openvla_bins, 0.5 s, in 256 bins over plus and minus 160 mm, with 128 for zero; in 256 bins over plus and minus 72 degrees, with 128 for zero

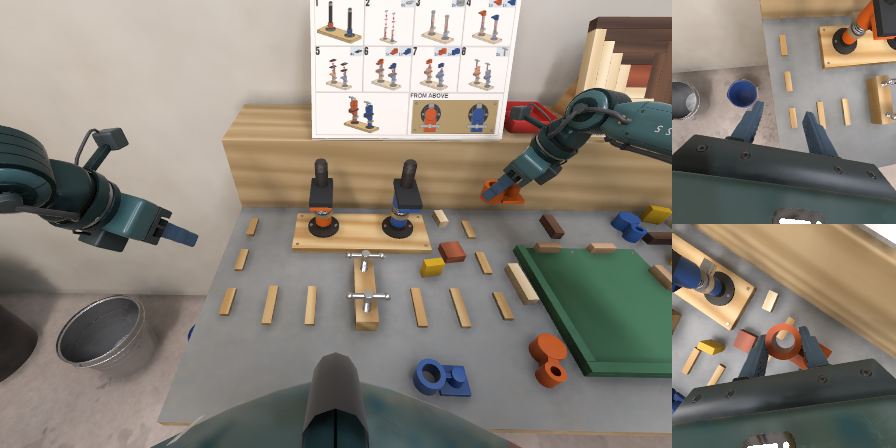R 343 -75 606, -28 46 84, 71 -48 51, 42. L -259 15 444, 18 30 94, 94 24 -25, 56. Base. Head 0 44. Camera 501, 0 -72 -69

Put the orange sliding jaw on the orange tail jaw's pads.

60 88 86 128 154 153 79 128 128 128 128 128 128 130 128 128 128 128 128
